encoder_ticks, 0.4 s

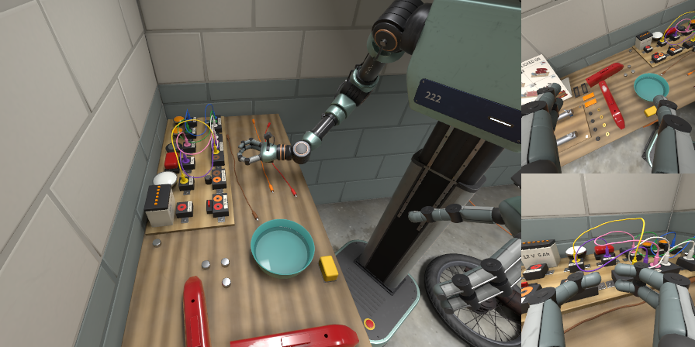R joints -34 26 98 99 51 29, 371 -538 106, 70 -71 -9, -71 -70 1, 17, tips 0 -17 129, 12 16 130, -12 16 130. L joints 22 4 136 40 -109 60, 498 115 402, 56 -56 -61, -79 -57 -22, 126, tips 0 75 145, 12 -74 147, -12 -74 147. Torso joints 820. Base. Camera 804 115 710, -47 -57 -67, -78 63 2
1667,2342,3163,3172,2633,2378,17,0,-17,129,12,16,130,-12,16,130,2300,2096,3593,2506,810,2733,126,0,75,145,12,-74,147,-12,-74,147,820,0,0,2048

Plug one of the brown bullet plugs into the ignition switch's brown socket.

1661,2338,3181,3169,2626,2353,17,0,-17,130,12,17,131,-12,17,130,2300,2098,3593,2508,811,2735,126,0,75,145,12,-74,147,-12,-74,147,821,0,0,2048
